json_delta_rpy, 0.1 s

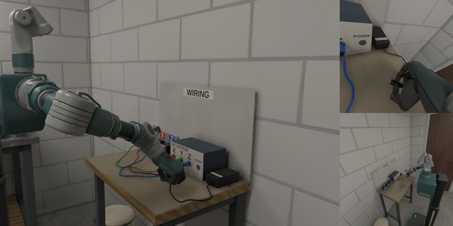R 406 -457 36, 16 18 -97, 53 -84 -7, 1, tips 17 34 106, 19 56 108, 6 45 63, -10 41 57, -22 41 51. Base. Camera -237 -1168 459, 65 74 -16, 75 -66 1

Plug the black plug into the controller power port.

{"arm": {"position": {"x": 5.5, "y": 3.6, "z": 3.3}, "rotation": {"roll": 1.5, "pitch": 0.6, "yaw": -3.6}, "grip": 0.00}}
